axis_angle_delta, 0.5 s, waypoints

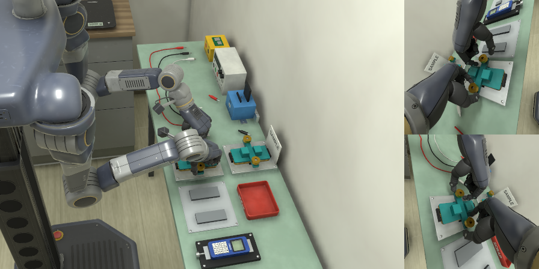R 438 -47 905, 0 0 -100, 71 71 0, 26, tips 15 18 124, 15 75 126, 6 43 74, -10 40 66, -21 39 60. L 438 47 904, -1 0 -100, -70 71 1, 16, tips 15 -25 124, 15 -68 125, 7 -45 63, -10 -43 56, -22 -42 51. Base. Camera 154 -872 1957, 22 66 -72, 97 -22 9

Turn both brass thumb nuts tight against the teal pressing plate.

right position: 0.0 0.0 0.0; thumb: 0.0 0.0 0.0; index: 0.0 0.0 0.0; middle: 0.0 0.0 0.0; little: 0.0 0.0 0.0
left position: 0.0 0.0 0.0; gripper: 2.5; thumb: 0.0 0.7 0.0; index: 0.0 -0.7 0.0; middle: -0.1 0.2 1.1; ring: 0.0 0.2 0.7; little: 0.0 0.2 0.6
